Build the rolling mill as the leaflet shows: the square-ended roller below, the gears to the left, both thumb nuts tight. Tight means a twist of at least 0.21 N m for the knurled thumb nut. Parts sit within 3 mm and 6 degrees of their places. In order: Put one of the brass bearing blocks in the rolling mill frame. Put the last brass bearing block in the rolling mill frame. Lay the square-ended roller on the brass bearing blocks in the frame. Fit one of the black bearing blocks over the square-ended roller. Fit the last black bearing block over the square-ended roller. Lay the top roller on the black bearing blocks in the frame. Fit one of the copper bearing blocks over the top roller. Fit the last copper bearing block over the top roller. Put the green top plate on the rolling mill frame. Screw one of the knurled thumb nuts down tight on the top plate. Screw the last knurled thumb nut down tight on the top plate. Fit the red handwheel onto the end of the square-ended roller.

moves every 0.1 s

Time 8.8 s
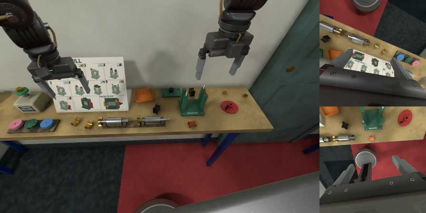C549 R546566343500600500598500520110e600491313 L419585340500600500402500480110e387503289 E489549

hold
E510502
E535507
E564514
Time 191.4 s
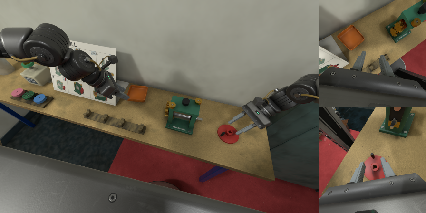C554 R583638321433571477468500595046e640549282 L463610347545586524548500412041e373539319 E512554

R500500500
hold
hold
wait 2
R500507500
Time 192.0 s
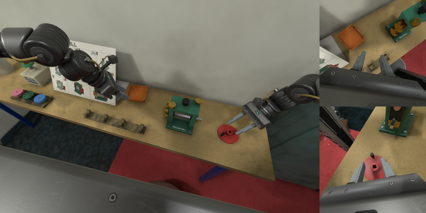C554 R583638321433571478468500595046e640549282 L463610347545586524548500412041e373539319 E512554

R500515499500499500500
R500519499
R500519500
R500517500e495507505
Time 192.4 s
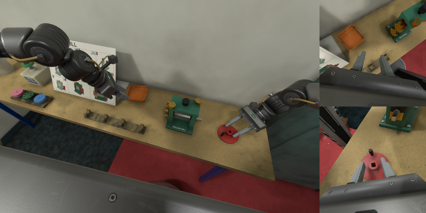C554 R583646321433571477467500595046e638553284 L463610347545586524548500412041e373539319 E512554

R500514499
R500507500
R500503500
R500500500
R500500499500500500460
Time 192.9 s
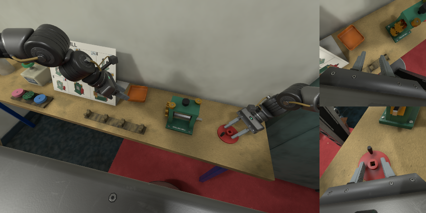C554 R583649321433571477467500595046e637555285 L463610347545586524548500412041e373540319 E512554

R500500500500500500460
R500500500500500500460
R500500500500500500462
hold
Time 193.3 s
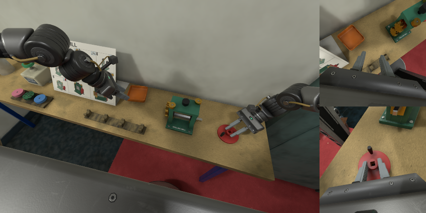C554 R583649321433571477467500595028e637555285 L463610347545586524548500412041e373540319 E512554

hold
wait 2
R500489500500500499500
R500479500500498498500
R499476499503489494500e495478508
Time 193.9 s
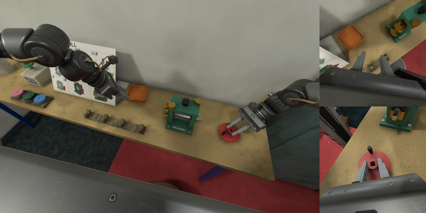C554 R583644321435572476465500594028e637552285 L463610347545586524548500412041e373540319 E512554

R498480498506479489500e484477518
R498487500509471484500e475477526
R498493501511467483500e472479527
R499497501514464484500e473479523
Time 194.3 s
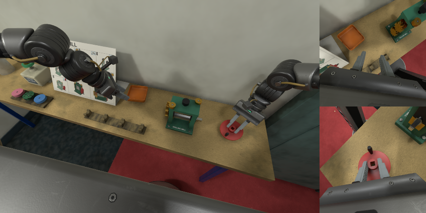C554 R583639320465587466430500572028e629543293 L463610347545586524548500412041e373540319 E512554

R499496503517464486500e479481516
R498496503518465488500e486485510
R497496504520465490500e489484506
R496495506521465493500
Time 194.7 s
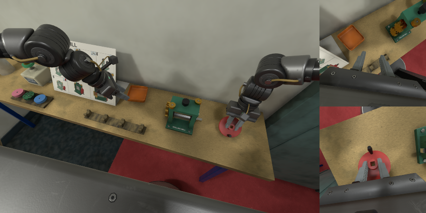C554 R582638322495598482404500527028e622536298 L463610347545586524548500412041e373540319 E512554

R495495507521466496500
R493494507522465499500e511497490
R492494506521466501500e521506484
R491494506521466505500e528510477
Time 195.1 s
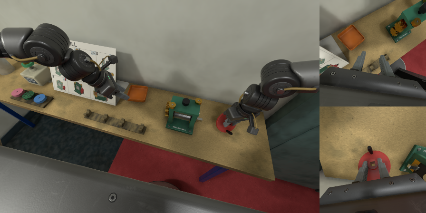C554 R579636325497599512403500477028e626534295 L463610347545586524548500412041e373539319 E512554

R490494506521465507500e534511470
R489493505520465510500e536514464
R488492504518466512500e537521459
R487492503516467514500e534524458
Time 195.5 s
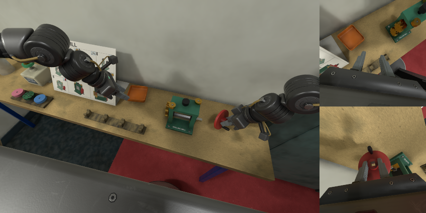C554 R574634327472591531426500433028e640540281 L463610347545586524548500412041e373540319 E512554

R487492502515467516500e528521461
R488493501512469517500
R490494500509473516500
R492497500507479513500
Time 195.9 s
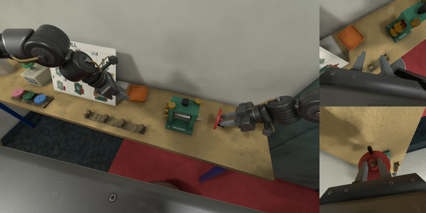C554 R569631327441576526460500408028e648548269 L463610347545586524548500412041e373540319 E512554

R494503499505484510500
R496512499502490506500
R498519499500495503500
R499519499500499501500
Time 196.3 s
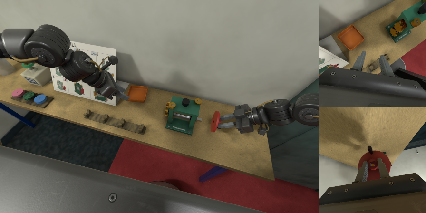C554 R568637327432571520472500404028e648553270 L463611347545586524548500412041e373540319 E512554

R500514500
R500508500
hold
hold
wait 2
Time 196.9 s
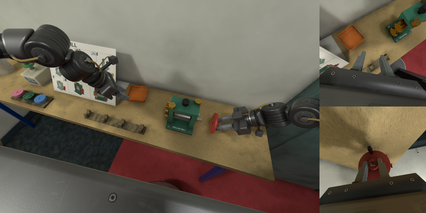C554 R568640327432571520471500404028e647556271 L463611347545586524548500412041e373540319 E512554

hold
hold
R491499502
R482499504
R477499506501499501500
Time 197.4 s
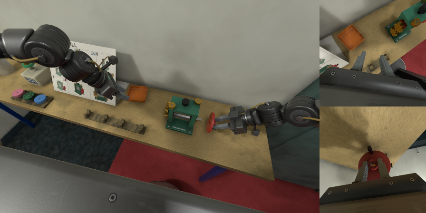C554 R563640328432571520472500404028e646557273 L463611347545586524548500412041e373540319 E512554

R477499506
R482498505e491499514
R487499503e493497511
R492499503e495501507
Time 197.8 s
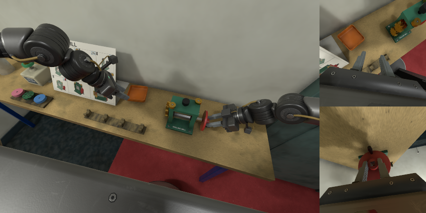C554 R556639330432570520472500404028e642556278 L463610347545586524548500412041e373539319 E512554

R492499502
R490499503
R488499503
R487499504
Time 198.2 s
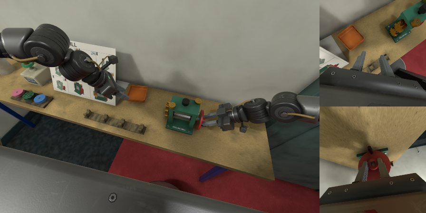C554 R552640331432570520472500404028e640558281 L463610347545586524548500412041e373540319 E512554

R489499503
R493499502
hold
hold
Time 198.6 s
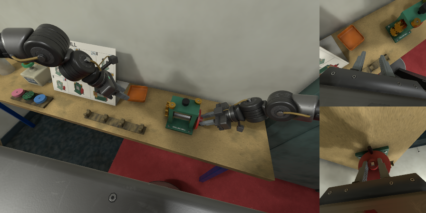C554 R549640332432570520472501404028e638558283 L463610347545586524548500412041e373540319 E512554

hold
hold
R499499500500500500518
hold
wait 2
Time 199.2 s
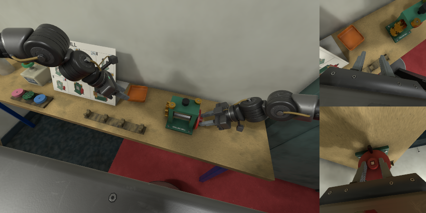C554 R549639332432570520472501404044e638558283 L463610347545586524548500412041e373540319 E512554

R500501499
R501501499
R505497498
R511489496
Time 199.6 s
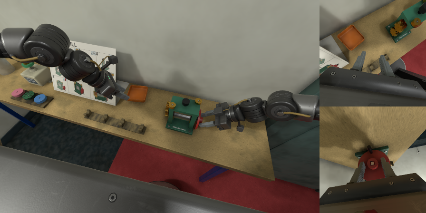C554 R550639332432570520472500404046e639558283 L463610347545586524548500412041e373540319 E512554

R518481495
R521476493
R523471492
R524465492
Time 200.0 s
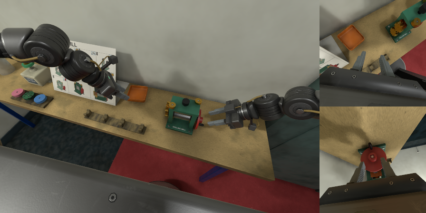C554 R557631330432570520472501404046e645551275 L463610347545586524548500412041e373540319 E512554

R523462494e513474477
R519465494e512475479
R514473495
R510481497
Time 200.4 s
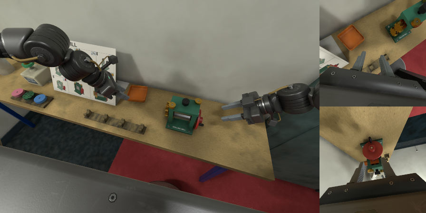C554 R566616327432570520472501404046e650542266 L463610347545586524548500412041e373540319 E512554

R506489499
R503495500
hold
hold
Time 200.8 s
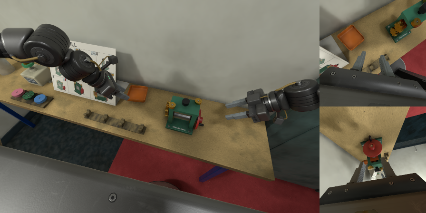C554 R568613327432570520472500404046e650540264 L463610347545586524548500412041e373540319 E512554

hold
hold
hold
hold
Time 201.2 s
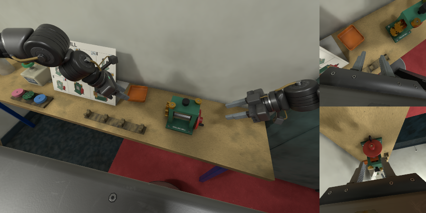C554 R568613327432570520472500404046e650540265 L463610347545586524548500412041e373540319 E512554

hold
hold
hold
hold
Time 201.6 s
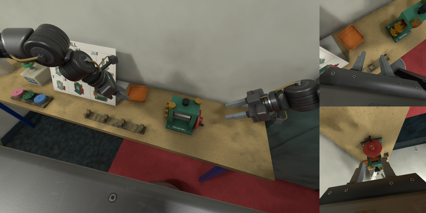C554 R568613327432570520472500404046e650540265 L463610347545586524548500412041e373540319 E512554

done
